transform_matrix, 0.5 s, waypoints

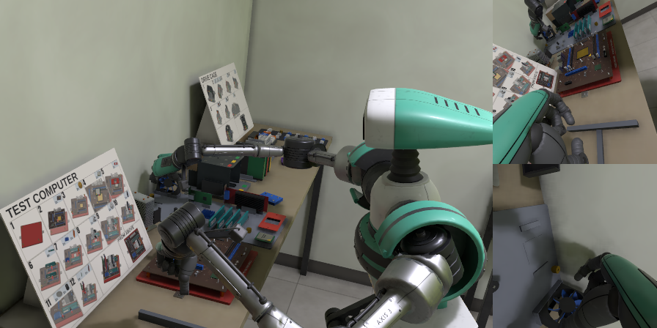R 674 -484 896, -7 -67 -74, 100 -3 -6, 52, tips 15 -1 126, 16 88 125, 7 44 74, -10 40 66, -21 39 60. L 527 194 966, -1 0 -100, -17 98 0, 10, tips 17 -29 106, 17 -65 107, 6 -43 74, -10 -40 66, -21 -39 60. Base. Camera 435 1057 1565, -1 -94 -35, -99 -3 10
right matrix: -0.019 0.997 -0.069 0.674 0.740 -0.032 -0.671 -0.484 -0.672 -0.064 -0.738 0.896; gripper: 0.052; thumb: 0.015 -0.001 0.126; index: 0.016 0.088 0.125; middle: 0.007 0.044 0.074; ring: -0.010 0.040 0.066; little: -0.021 0.039 0.060
left matrix: -0.985 -0.174 -0.008 0.527 -0.174 0.985 -0.001 0.194 0.008 0.000 -1.000 0.966; gripper: 0.010; thumb: 0.017 -0.029 0.106; index: 0.017 -0.065 0.107; middle: 0.006 -0.043 0.074; ring: -0.010 -0.040 0.066; little: -0.021 -0.039 0.060
base: 0.000 0.000 0.000

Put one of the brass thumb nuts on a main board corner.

right matrix: -0.171 0.980 0.104 0.686 0.732 0.197 -0.652 -0.462 -0.660 -0.035 -0.751 0.894; gripper: 0.027; thumb: 0.015 0.014 0.125; index: 0.015 0.065 0.125
left matrix: -0.985 -0.174 -0.008 0.527 -0.174 0.985 -0.001 0.194 0.008 0.001 -1.000 0.966
